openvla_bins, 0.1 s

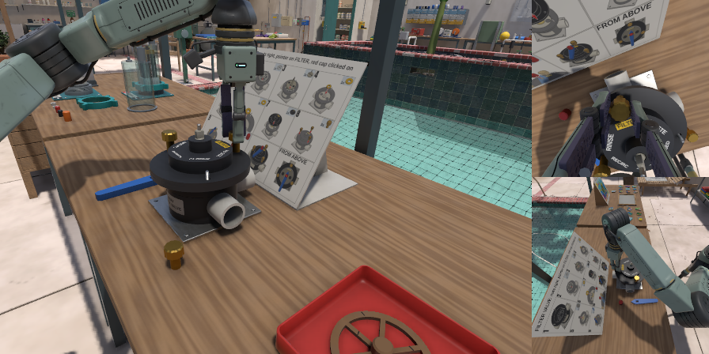R -56 -88 587, -3 89 45, 29 44 -85, 25. Camera 331, 3 -89 -45

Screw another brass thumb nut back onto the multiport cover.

128 128 128 129 92 110 78
